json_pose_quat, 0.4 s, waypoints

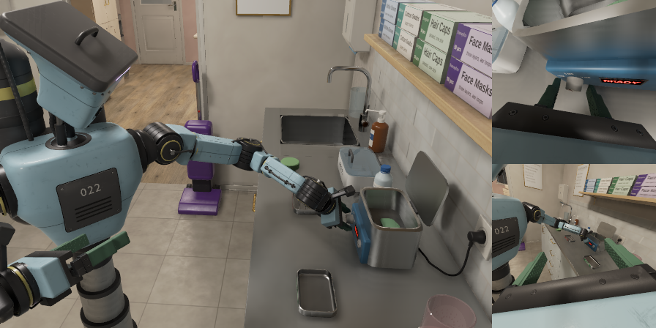R 389 -82 370, -27 96 -7, 87 28 41, 110. L 368 674 53, 15 72 -67, 61 -61 -51, 50. Camera 934 -233 778, -67 58 -46, 65 76 0
{"right": {"position": [0.389, -0.082, 0.370], "rotation": [0.446, -0.308, -0.663, -0.516], "gripper": 0.110}, "left": {"position": [0.368, 0.674, 0.053], "rotation": [0.354, -0.875, -0.268, -0.195], "gripper": 0.050}}

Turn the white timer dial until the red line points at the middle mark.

{"left": {"position": [0.343, 0.647, 0.076], "rotation": [0.325, -0.879, -0.281, -0.208]}}
